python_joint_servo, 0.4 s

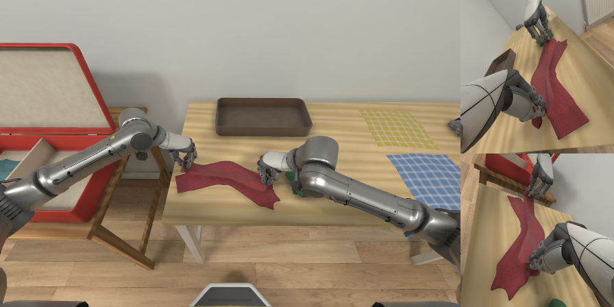R joints 26 49 -49 133 39 -67 22, 491 -125 893, 0 0 -100, 63 78 0, 0, tips 17 41 136, 24 54 135, 7 55 136, -12 51 131. L joints 34 51 -43 116 72 -64 -18, 560 163 893, 0 1 -100, -27 96 1, 0, tips 17 -41 136, 25 -56 136, 7 -57 136, -12 -52 131. Torso joints 774. Base. Head 0 50. Camera 132 0 1468, 64 0 -77, 0 -100 0
right.servo_j([0.457, 0.857, -0.856, 2.317, 0.688, -1.166, 0.382])
right.gripper.move(0.000)
right.move_thumb(0.017, 0.041, 0.136)
right.move_index(0.024, 0.054, 0.135)
right.move_middle(0.007, 0.055, 0.136)
right.move_ring(-0.012, 0.051, 0.131)
left.servo_j([0.599, 0.882, -0.742, 2.027, 1.255, -1.123, -0.319])
left.gripper.move(0.000)
left.move_thumb(0.017, -0.041, 0.136)
left.move_index(0.025, -0.056, 0.136)
left.move_middle(0.007, -0.057, 0.136)
left.move_ring(-0.012, -0.052, 0.131)
torso.move(0.774)
base.move(0.000, 0.000, 0.000)
head.move(0.002, 0.874)

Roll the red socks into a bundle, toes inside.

right.servo_j([0.444, 0.854, -0.863, 2.313, 0.674, -1.157, 0.378])
right.move_thumb(0.020, 0.064, 0.128)
right.move_index(0.023, 0.046, 0.132)
right.move_middle(0.007, 0.049, 0.133)
right.move_ring(-0.012, 0.052, 0.131)
left.servo_j([0.587, 0.881, -0.747, 2.031, 1.245, -1.117, -0.319])
left.move_thumb(0.020, -0.063, 0.128)
left.move_index(0.023, -0.044, 0.131)
left.move_middle(0.007, -0.050, 0.133)
